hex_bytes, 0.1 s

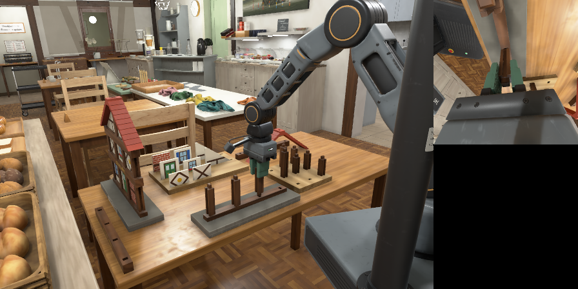R 116 398 868, 0 100 0, -54 0 84, 20. Base. Camera 521, -1 33 94, 100 4 0

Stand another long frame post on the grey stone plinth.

7FD7F6820800800800FFF800800800
